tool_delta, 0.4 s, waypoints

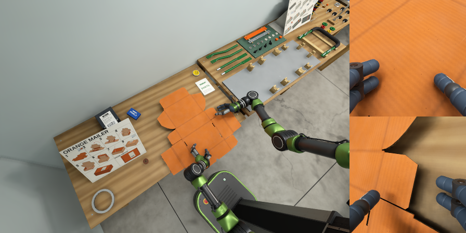R 363 1020 505, -76 64 1, 43 50 75, 69, tips 0 -43 145, 12 43 147, -12 43 147. L 221 1041 237, 7 60 80, 94 23 -26, 68, tips 0 42 145, 12 -43 147, -12 -44 147. Base. Camera 1885, 4 91 41, 100 -5 0

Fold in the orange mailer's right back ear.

R513480513521492521501t500500500i500500500m500500500 L493502505502498501507t500508500i500499500m500501500 B500500500
